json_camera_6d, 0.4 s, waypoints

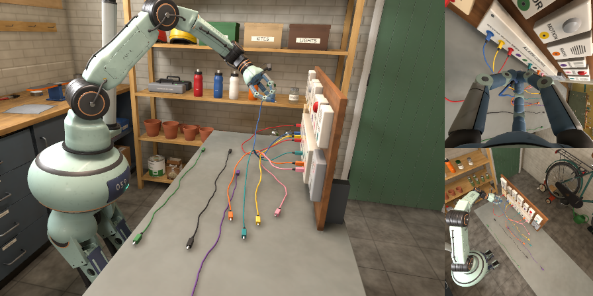R 194 -203 1182, 59 77 -22, -27 -7 -96, 4, tips 0 -12 146, 3 1 145, -12 8 146. Base. Camera 477, 3 -93 -36
{"arm": {"position": [0.194, -0.203, 1.182], "rotation": [0.760, -0.629, -0.163, -0.266, -0.072, -0.961], "gripper": 0.004, "thumb": [0.000, -0.012, 0.146], "index": [0.003, 0.001, 0.145], "middle": [-0.012, 0.008, 0.146]}, "base": [0.000, 0.000, 0.000]}

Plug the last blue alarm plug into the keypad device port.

{"arm": {"position": [0.244, -0.253, 1.256], "rotation": [0.708, -0.706, 0.023, -0.012, -0.044, -0.999], "gripper": 0.000, "thumb": [-0.001, -0.004, 0.142], "index": [-0.001, -0.001, 0.143], "middle": [-0.003, -0.001, 0.140]}, "base": [0.000, 0.000, 0.000]}
